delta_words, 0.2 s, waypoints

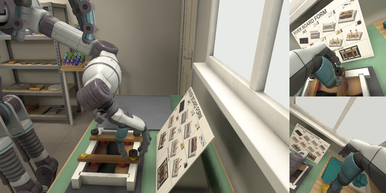R -180 29 421, 0 100 0, 100 0 -5, 119, tips 21 -14 152, 30 130 154, 6 130 155. L -46 452 622, -1 100 -1, -96 -1 -30, 41, tips 21 -27 153, 33 -88 155, 9 -88 155. Base. Camera 561, 0 36 93, 100 1 0

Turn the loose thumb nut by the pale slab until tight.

R right 0t500500500 L down 1 close 1t500500500i500501500 B500500500
